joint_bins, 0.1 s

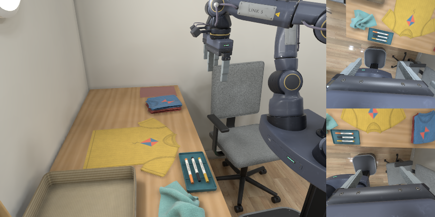R joints 9 -4 -2 93 -20 87 -10, 348 -371 1177, 0 0 -100, 0 -100 0, 110. L joints -48 43 -5 54 -11 98 44, 439 -89 1208, 0 0 -100, 0 -100 0, 110. Torso joints 548. Base. Camera 785 677 1473, -17 -88 -44, -98 20 -2

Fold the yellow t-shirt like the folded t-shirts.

128 128 128 128 128 128 128 255 128 128 128 128 128 128 128 255 128 147 114 125
